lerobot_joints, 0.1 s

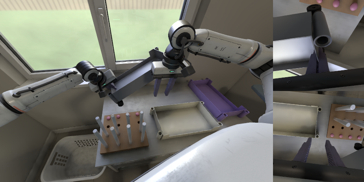R joints 96 66 -79 124 -84 100 78, 382 -281 1053, 9 -3 -100, 34 94 0, 46. L joints 83 10 -86 77 65 -61 -105, 604 -88 978, 43 -36 -83, 2 92 -39, 3. Torso joints 403. Base. Head -25 44. Camera 145 -35 1376, 65 -31 -69, -42 -91 0
{"right_j1.pos": 95.9, "right_j2.pos": 65.9, "right_j3.pos": -79.5, "right_j4.pos": 124.0, "right_j5.pos": -84.2, "right_j6.pos": 100.5, "right_j7.pos": 78.3, "right_grip.pos": 36, "left_j1.pos": 82.8, "left_j2.pos": 9.7, "left_j3.pos": -86.2, "left_j4.pos": 77.1, "left_j5.pos": 65.2, "left_j6.pos": -60.9, "left_j7.pos": -104.6, "left_grip.pos": 2, "t1.pos": 402.8, "forward.pos": 0.0, "left.pos": 0.0, "turn_left.pos": 0.0, "pan.pos": -25.1, "tilt.pos": 43.9}

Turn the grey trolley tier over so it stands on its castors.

{"right_j1.pos": 95.9, "right_j2.pos": 66.0, "right_j3.pos": -79.4, "right_j4.pos": 124.1, "right_j5.pos": -84.1, "right_j6.pos": 100.5, "right_j7.pos": 78.3, "right_grip.pos": 36, "left_j1.pos": 82.3, "left_j2.pos": 6.2, "left_j3.pos": -89.1, "left_j4.pos": 70.9, "left_j5.pos": 62.1, "left_j6.pos": -58.4, "left_j7.pos": -110.6, "left_grip.pos": 0, "t1.pos": 402.9, "forward.pos": 0.0, "left.pos": 0.0, "turn_left.pos": 0.0, "pan.pos": -25.2, "tilt.pos": 43.9}
